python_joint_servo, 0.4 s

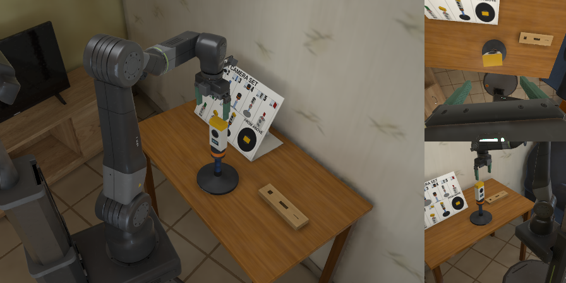R joints -34 16 85 0 78 17, 442 182 382, 0 0 -100, 30 -95 0, 110. Torso joints 440. Base. Camera -45 -709 1165, 35 65 -68, 88 -48 0
arm.servo_j([-0.599, 0.288, 1.485, 0.001, 1.364, 0.289])
arm.gripper.move(0.110)
torso.move(0.440)
base.move(0.000, 0.000, 0.000)

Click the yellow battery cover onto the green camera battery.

arm.servo_j([-0.611, 0.206, 1.537, 0.002, 1.398, 0.301])
